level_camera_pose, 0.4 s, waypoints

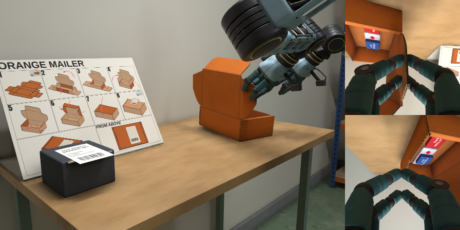R 364 115 1058, -51 70 51, -72 -1 -70, 0, tips 19 -8 131, 19 5 131, -19 5 131, -19 -8 131. L 232 115 922, -51 70 50, -69 1 -72, 0, tips 19 9 129, 19 -3 129, -19 -6 130, -19 7 130. Base. Camera 1057, 0 19 98, 100 1 0
R591529515449570551428499430000t500500500i500500500m500500500r500500500 L558529480449570550431501428000t500500500i500500500m500500500r500500500 B500500500

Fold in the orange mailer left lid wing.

R591529514451568554426499433000t500502499i500495498m500495498r500505498 L559529481445568548435501424000t500476485i500533472m500538468r500461467
